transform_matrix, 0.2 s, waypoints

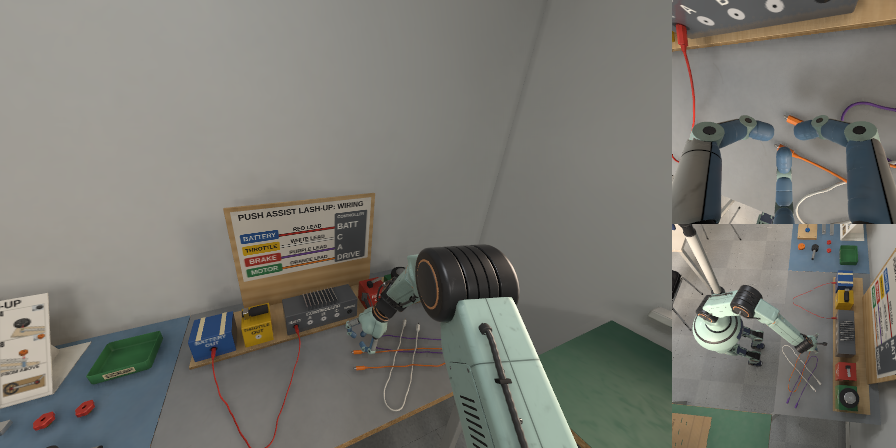R 557 -77 72, 28 32 -91, -44 -80 -41, 25, tips 0 -21 132, 18 10 133, -18 10 132. Base. Head -19 23. Camera 61 179 739, 87 -30 -39, -33 -94 0
matrix: 0.856 -0.437 0.275 0.557 -0.511 -0.798 0.319 -0.077 0.080 -0.414 -0.907 0.072; gripper: 0.025; thumb: 0.000 -0.021 0.132; index: 0.018 0.010 0.133; middle: -0.018 0.010 0.132
base: 0.000 0.000 0.000
head: -0.337 0.404

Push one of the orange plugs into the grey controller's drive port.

matrix: 0.916 -0.336 0.219 0.554 -0.400 -0.797 0.452 -0.087 0.023 -0.502 -0.865 0.048; middle: -0.018 0.011 0.132
head: -0.339 0.402
